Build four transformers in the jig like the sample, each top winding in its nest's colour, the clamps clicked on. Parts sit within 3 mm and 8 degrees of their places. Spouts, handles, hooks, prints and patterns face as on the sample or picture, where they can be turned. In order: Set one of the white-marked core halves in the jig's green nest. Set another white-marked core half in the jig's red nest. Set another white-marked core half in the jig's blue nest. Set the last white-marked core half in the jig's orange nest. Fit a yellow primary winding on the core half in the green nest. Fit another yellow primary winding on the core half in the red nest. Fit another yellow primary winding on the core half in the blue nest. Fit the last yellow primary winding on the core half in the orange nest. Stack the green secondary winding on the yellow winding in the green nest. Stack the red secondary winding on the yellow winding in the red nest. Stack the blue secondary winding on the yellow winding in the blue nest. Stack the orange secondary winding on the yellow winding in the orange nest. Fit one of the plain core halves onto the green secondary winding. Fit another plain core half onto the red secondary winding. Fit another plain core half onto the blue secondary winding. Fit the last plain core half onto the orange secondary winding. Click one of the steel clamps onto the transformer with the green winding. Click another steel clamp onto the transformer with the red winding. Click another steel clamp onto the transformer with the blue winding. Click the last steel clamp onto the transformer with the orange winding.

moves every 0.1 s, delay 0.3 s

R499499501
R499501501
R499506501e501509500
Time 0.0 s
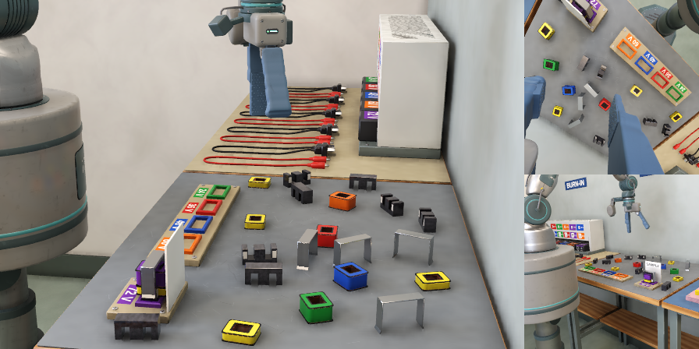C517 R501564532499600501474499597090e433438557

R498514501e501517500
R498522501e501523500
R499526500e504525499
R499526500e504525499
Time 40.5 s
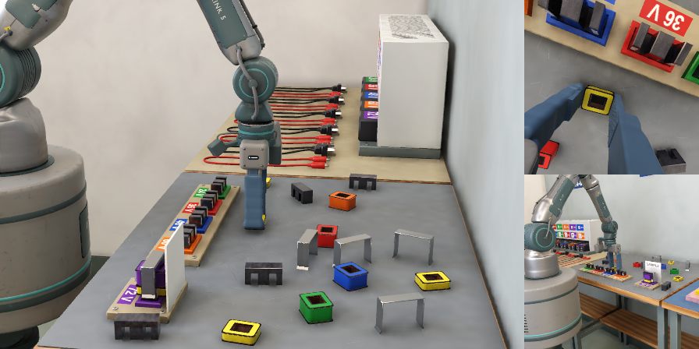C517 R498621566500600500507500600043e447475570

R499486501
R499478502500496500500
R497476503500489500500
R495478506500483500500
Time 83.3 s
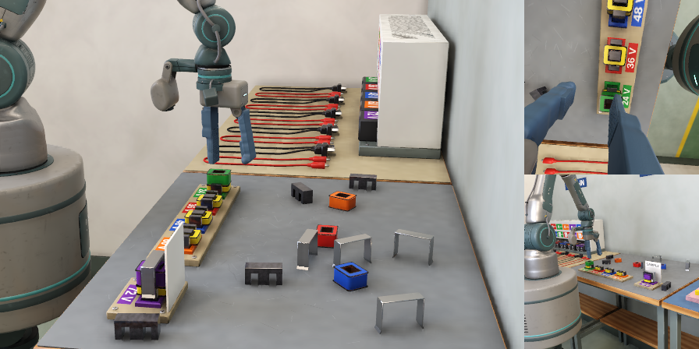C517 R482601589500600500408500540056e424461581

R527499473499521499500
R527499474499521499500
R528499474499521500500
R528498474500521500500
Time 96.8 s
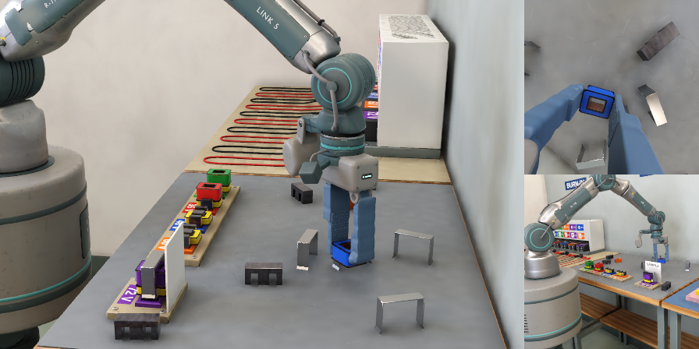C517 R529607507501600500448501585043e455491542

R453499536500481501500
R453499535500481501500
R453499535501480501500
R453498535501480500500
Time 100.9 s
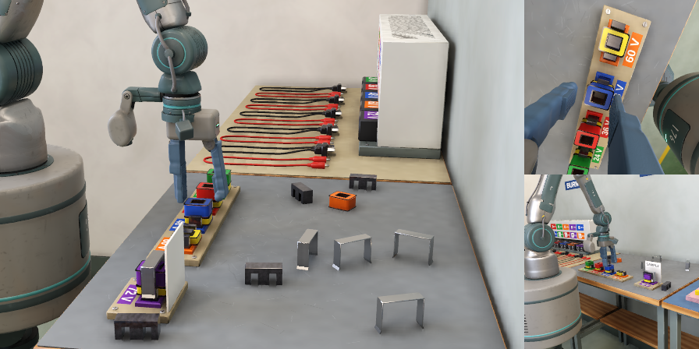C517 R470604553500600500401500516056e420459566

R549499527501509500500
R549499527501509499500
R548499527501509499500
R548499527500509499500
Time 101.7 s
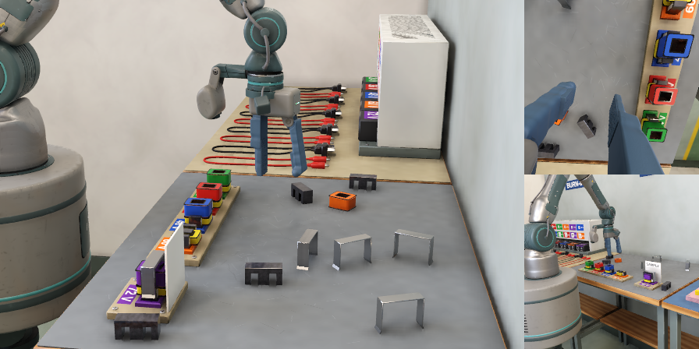C517 R505601573499600499407499537056e436467574

R545510525500509499500
R538517521500508499500
R526523515500506499500
R514523508501504499500
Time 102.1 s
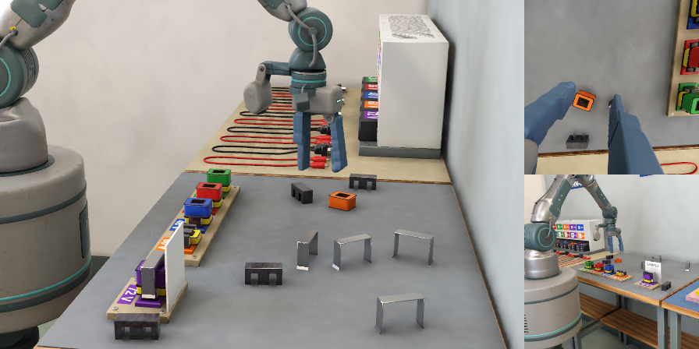C517 R524602584499600500413499550056e448476579

R505517503
R500509500500501499500
R499503500
hold
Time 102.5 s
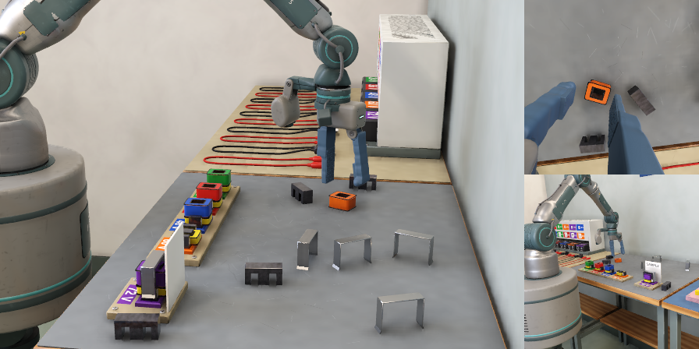C517 R534612589499600500417499556056e460488583

hold
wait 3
R499508500
R499517500
R499520500
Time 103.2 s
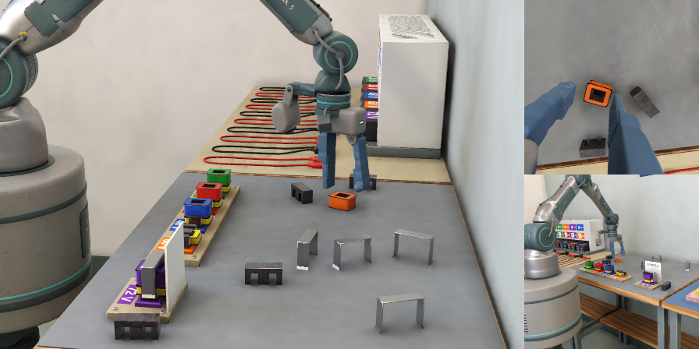C517 R534613589500600500418500557056e460488583

R500515500500501499491
R500508499
R500502498
hold
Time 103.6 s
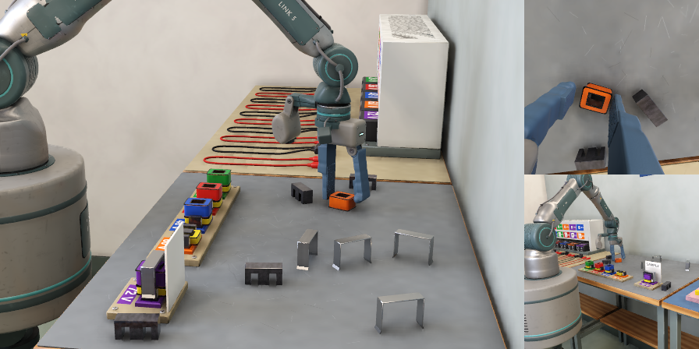C517 R534620589500600500418500557056e463492583

hold
R499499501500500500489
hold
hold
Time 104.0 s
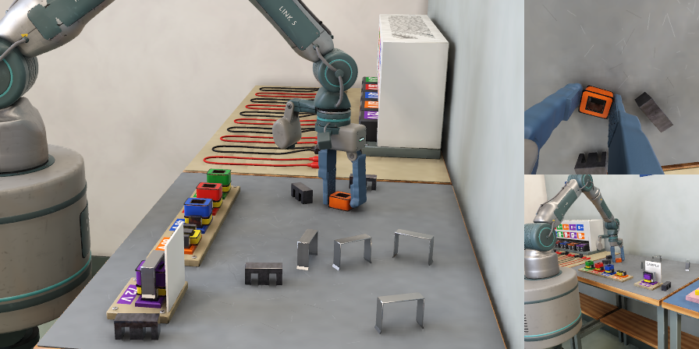C517 R535621589500600500418500557047e463492583

hold
R499497500
R499490500500500500504
R498480499500499500500
R492467494500497500500
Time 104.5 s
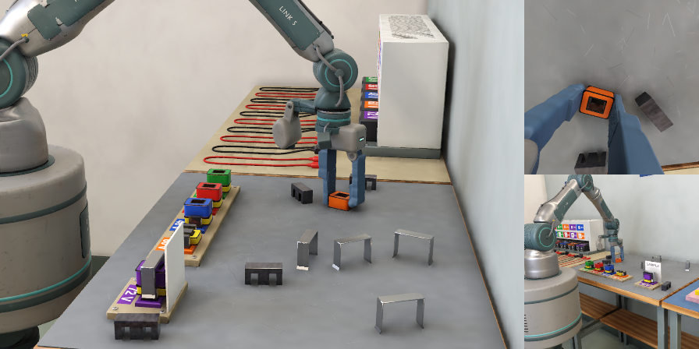C517 R535621589500600500418500557043e463492583

R482460487500495500500
R471464477500494500500
R462475470500493500500
R457487465500492501500
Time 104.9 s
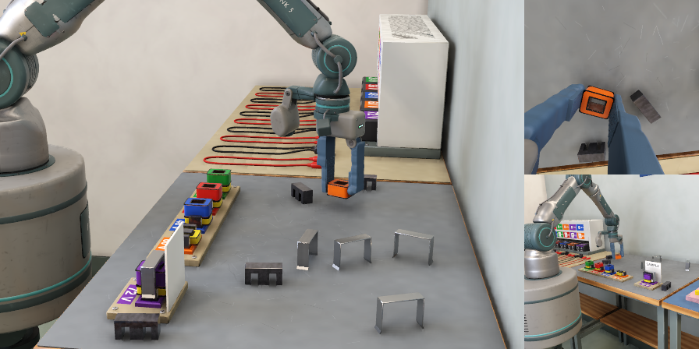C517 R533612587500600500417500555043e460488582

R456493465500492501500
R455497464499492501500
R454498464499492500500
R454499464499492500500
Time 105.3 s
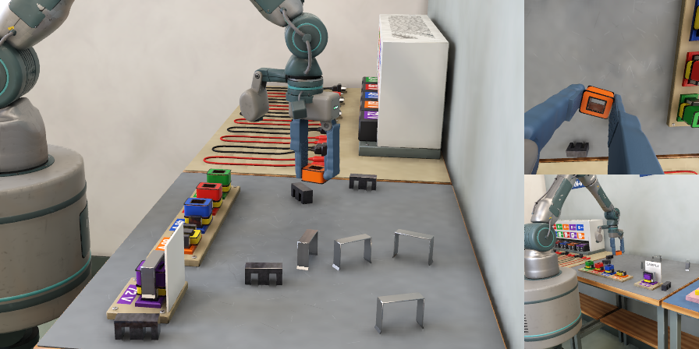C517 R516603573500600501411500545043e446474574

R455499464499492501500
R455499464499492501500
R455498464499492501500
R454498464499492500500
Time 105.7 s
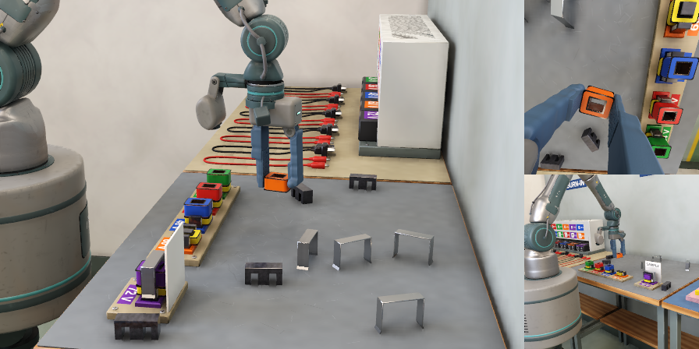C517 R499603558501600500406500535043e435467568

R455499464499492501500
R456501465499492501500
R458502466499492501500
R463506471499494500500
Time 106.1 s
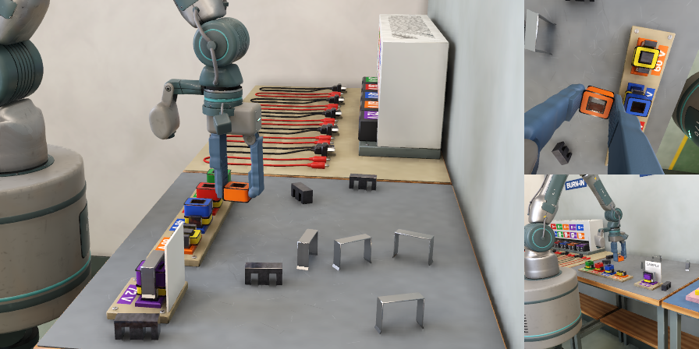C517 R481603543501600501403501524043e426463561

R471509477499495500500
R482511486499497501500
R491509493
R497505498
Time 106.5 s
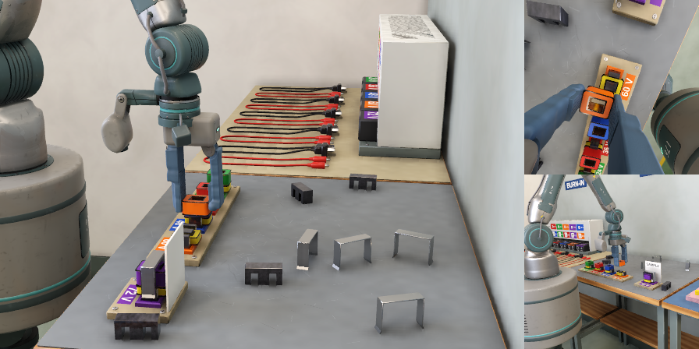C517 R468605532501600501401501516043e420461557

hold
hold
hold
hold
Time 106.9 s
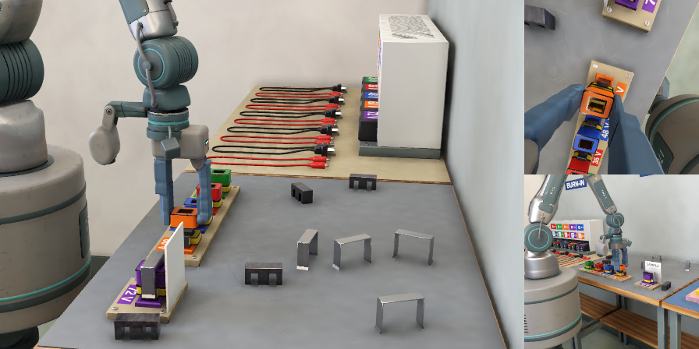C517 R465608530500600500401500514043e422462554

R499501501
R499504501
R499507501
R499507500
R499505500
R499503501
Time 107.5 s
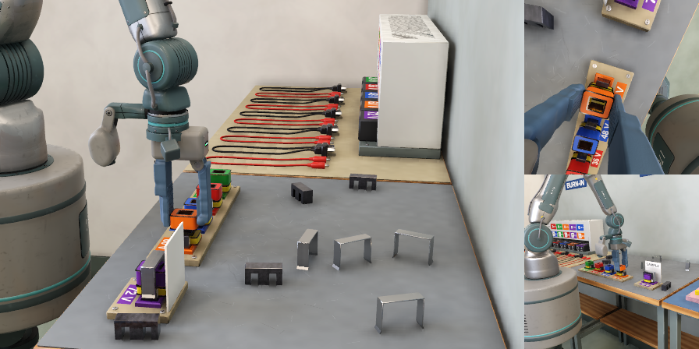C517 R465610530500600500401500514043e423463553

hold
hold
hold
R499500500500500500510
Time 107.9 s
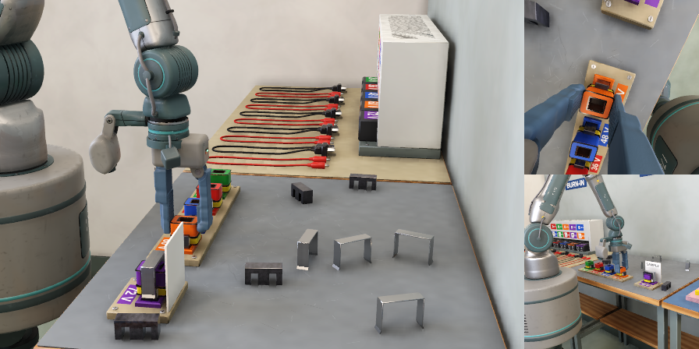C517 R465612530500600500401500514043e425464552

hold
hold
hold
R498497501
R497496501
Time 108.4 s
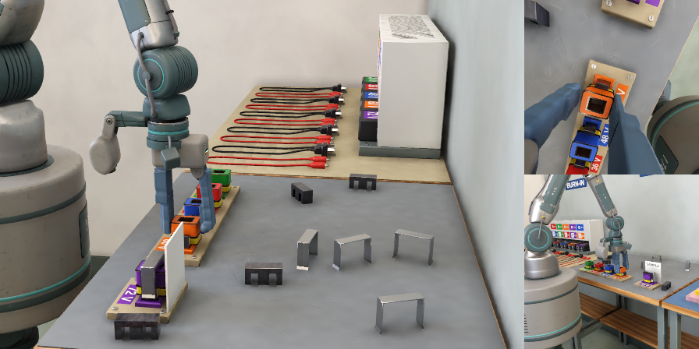C517 R465612529500600500401500514053e425464552

R497492501
R498485501
R504476496500500500515
R513469487500498500500
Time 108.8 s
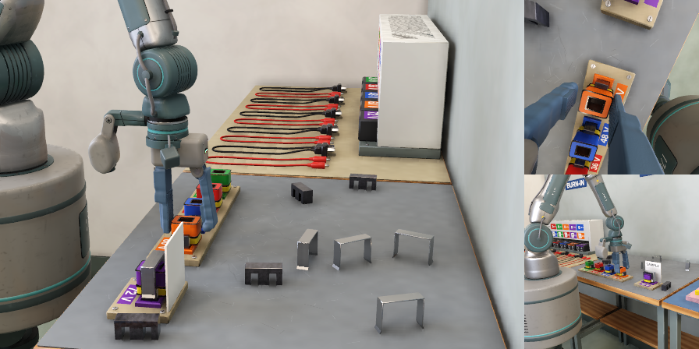C517 R464611530500600500401500514053e424463553

R523471476500497500500
R532479468500496500500
R537490464500496500500
R540497462500496500500
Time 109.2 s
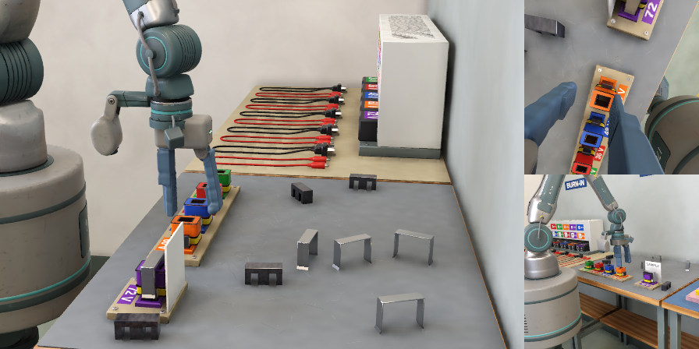C517 R469601525500600500401500512068e419461554

R538505463499496500500
R535513465499496499500
R528521472499497499500
R518526481499498499500
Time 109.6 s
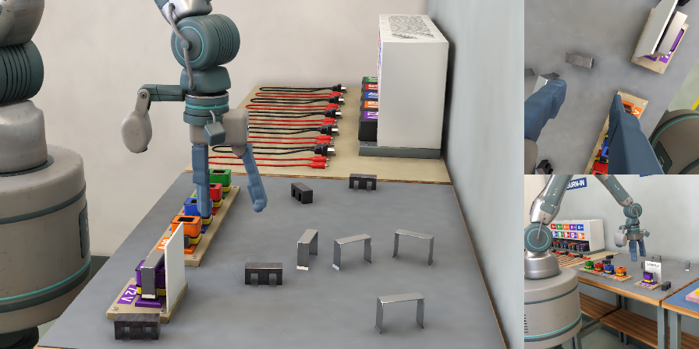C517 R485599510499600501400499506068e428468546

R509524491499498499500
R503518497
R500509500
R499503501
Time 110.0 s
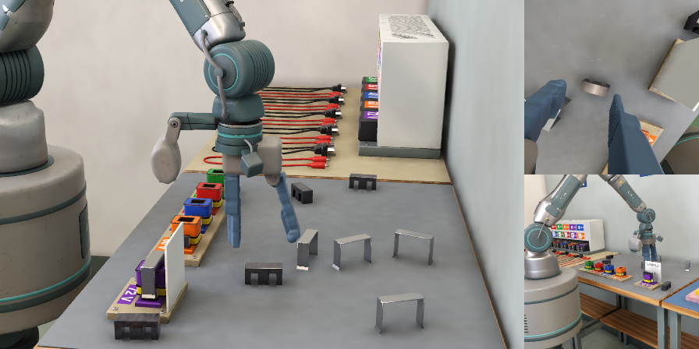C517 R494608502499600500400499503068e436475540

hold
hold
hold
hold
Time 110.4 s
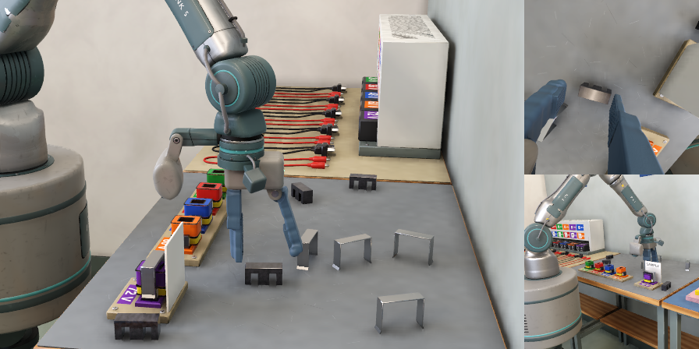C517 R494612501500600500400500502068e439478538

R499508501
R500517501
R500521501
R500516500500500500490
R500508500
R501502501
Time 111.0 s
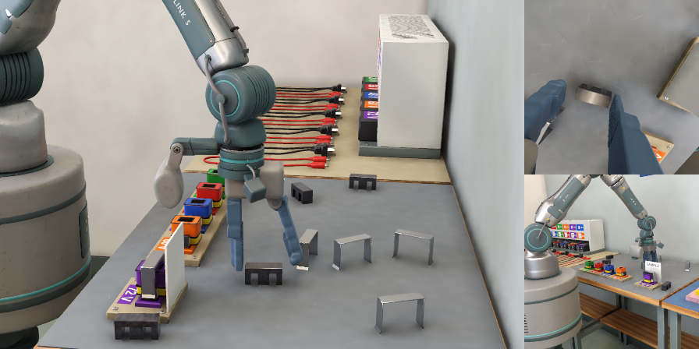C517 R495616501500600500400500502068e441480537

hold
hold
hold
R499499500500500500472
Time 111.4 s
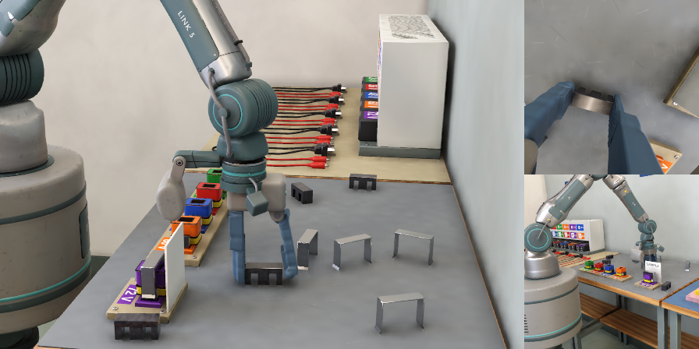C517 R495620501500600500400500502058e443482536

hold
hold
hold
R498493500
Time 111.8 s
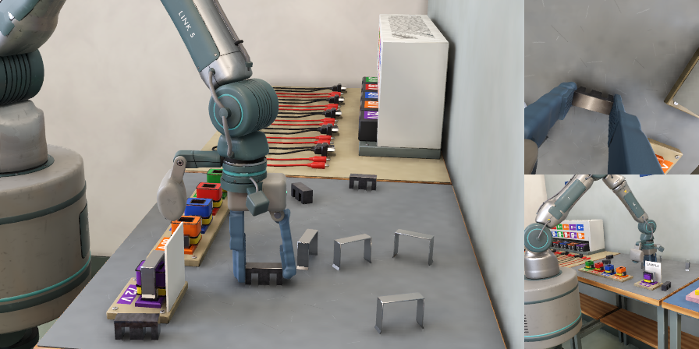C517 R495620501500600500400500502054e443483536

R498484501
R498472505500504500500
R498462512500511500500
R496461522500517500500
R495467532500520500500
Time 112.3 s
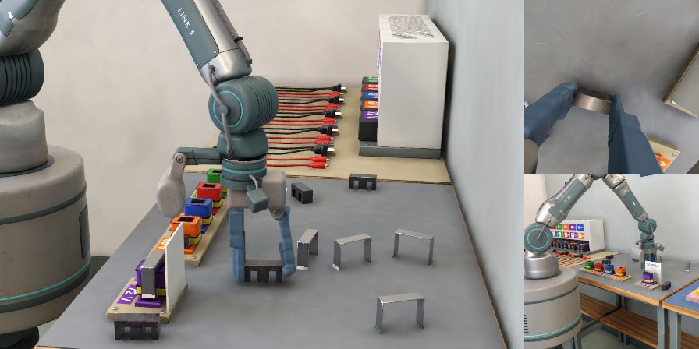C517 R495616501500600500400500502054e441480537

R494478539500520499500
R494486543501520500500
R493492545501521500500
R493496546501521500500
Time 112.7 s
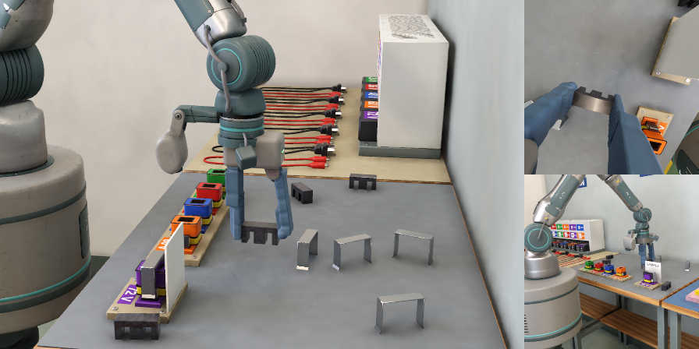C517 R494603511500600499403500526054e434471547

R493498546501521499500
R493499546501521499500
R493498546501521500500
R492499546501520500500
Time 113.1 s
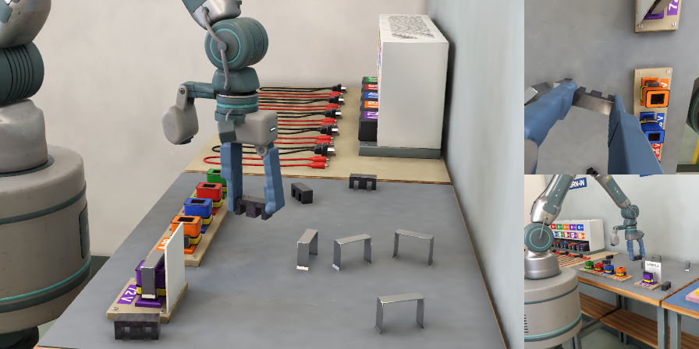C517 R492601526500600499413500549054e431467554

R493498546501520499500
R493499546501521499500
R493498546501521500500
R493499546501521500500
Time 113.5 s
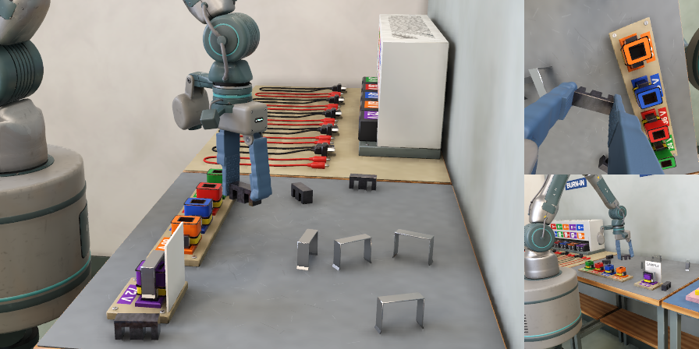C517 R489601547500600499433501574054e428463564

R494498546501521500500
R493499546501521499500
R493498546502521499500
R493499546502521500500
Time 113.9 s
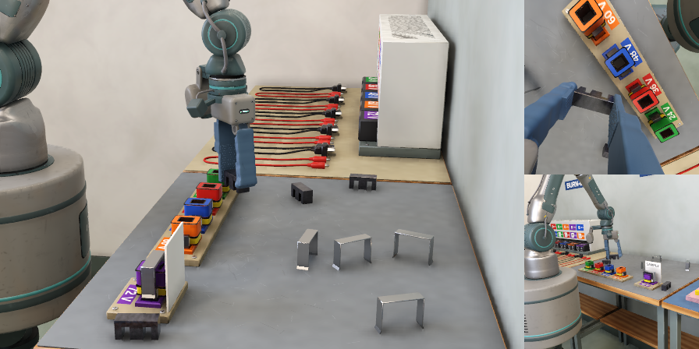C517 R486601562500600499454501589054e426462570

R494499545501521500500
R494500545501520500500
R494501542501518500500
R494502538501516500500
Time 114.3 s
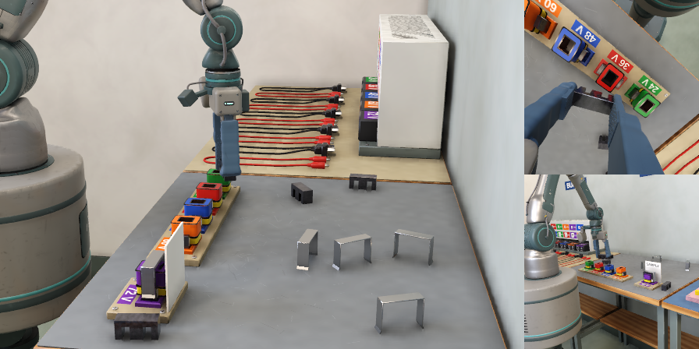C517 R483601581500600499482501598054e424461578

R496504529501512500500
R497505519
R499505509501502499500
R499502503
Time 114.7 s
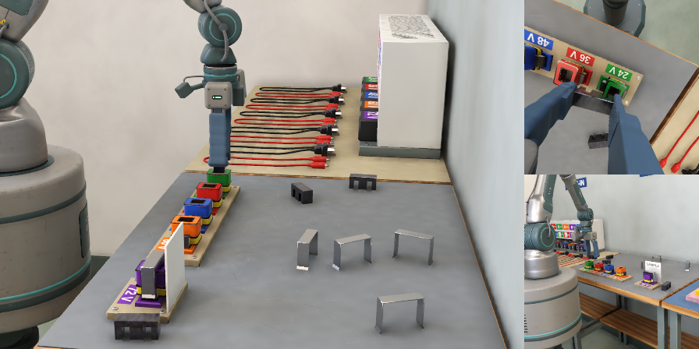C517 R481602599500600499510501599054e425461586

hold
R499498500
hold
hold
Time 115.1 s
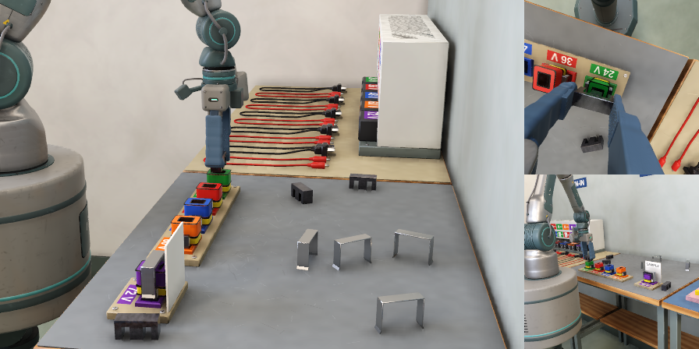C517 R480604603500600500513500599054e425462588

R500502499
R500505499500501501500
R500508499
R499508500
R499509500
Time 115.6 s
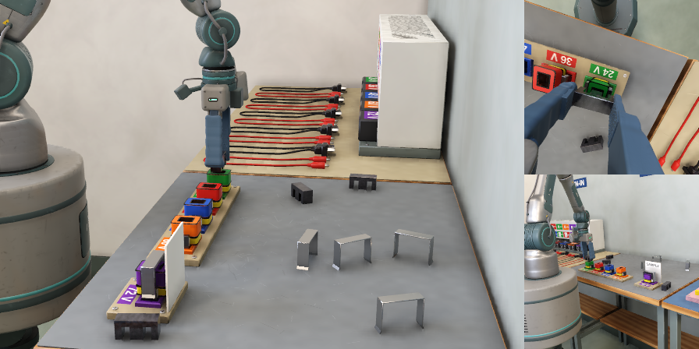C517 R480604603500600500513500599054e426462588

R499508500
R499506499
R499503499
hold
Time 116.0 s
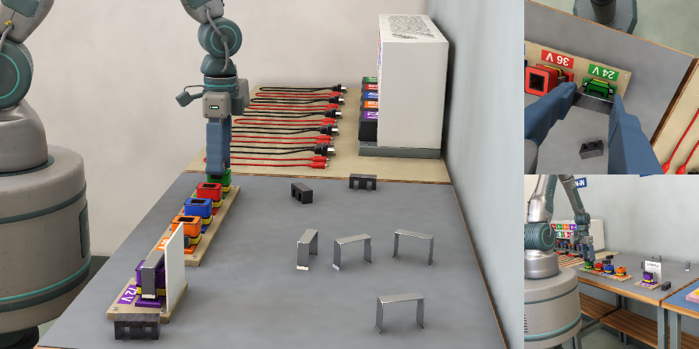C517 R480608603499600500514500599054e430465589

R499500500
hold
hold
R499500500500500499510
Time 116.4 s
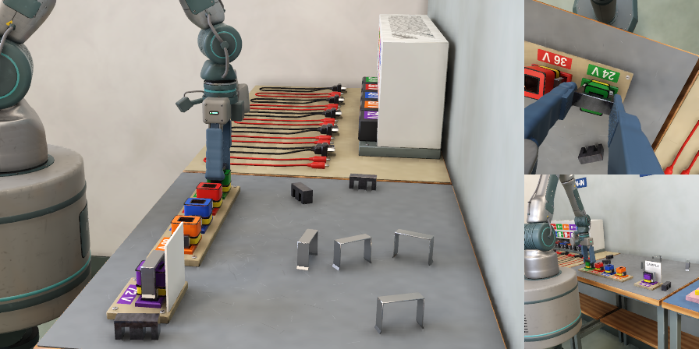C517 R480610602499600500514500599054e431465589

hold
hold
R499499500501500500500
hold
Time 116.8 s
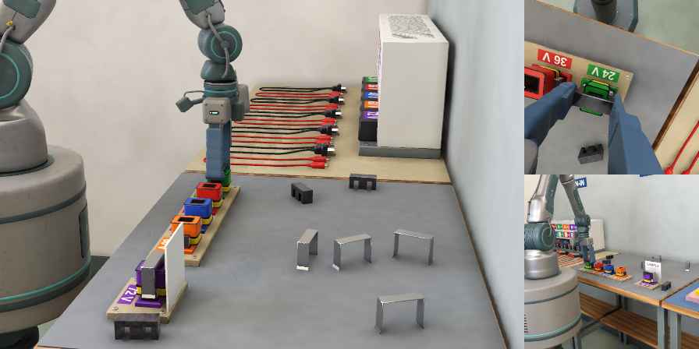C517 R480610602500600499514501599054e431465589

hold
hold
R500497501
R500492502
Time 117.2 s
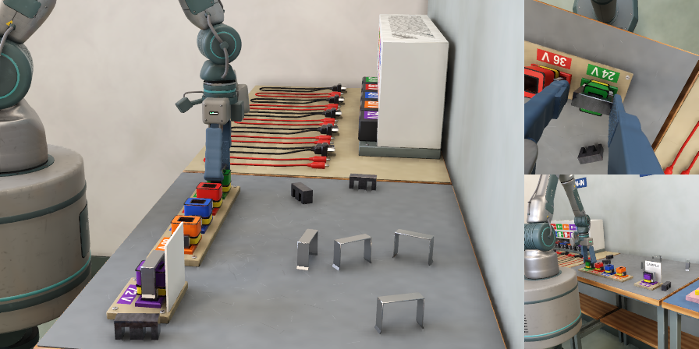C517 R480610602500600500514500599064e431465589

R500485502
R504477500500498500500
R513468499500494500500
R527469499500489500504
R541479499500485500500
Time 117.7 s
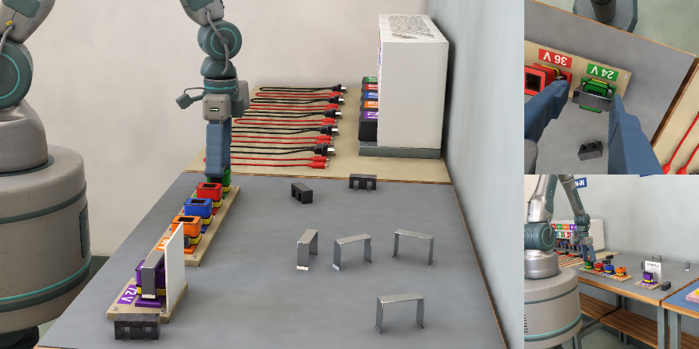C517 R481607603500600500514500599064e429464589

R551492499500483500500
R555500499500482500500
R551508499500482500500
R545519499500482499500
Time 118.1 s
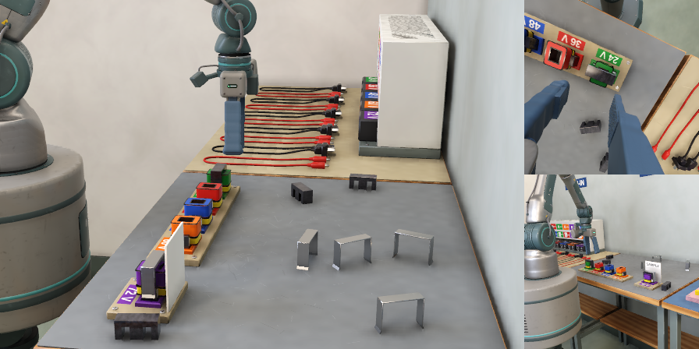C517 R493596603500600500498500600068e430464587

R534527499500484499500
R521530499500486499500
R509526500500490499500
R502518500
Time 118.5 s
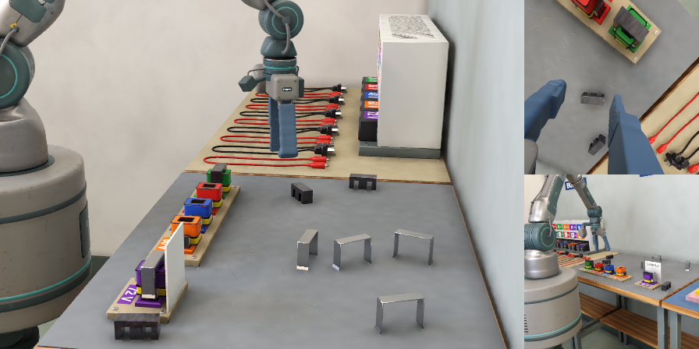C517 R513602603499600500473500596068e445475589

R500509501500498499500
R499503500
hold
hold
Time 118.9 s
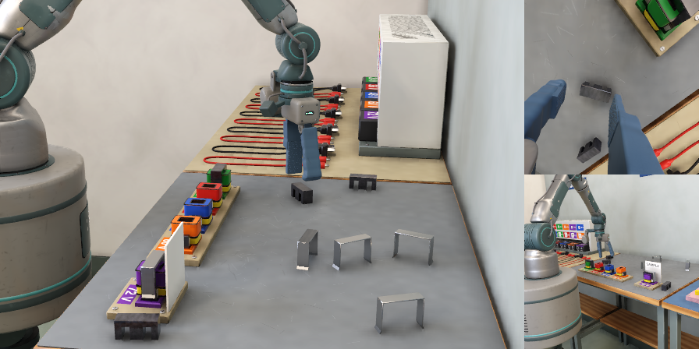C517 R517611603499600500462500592068e451479589

hold
hold
R499508500
R499517500
R499521500
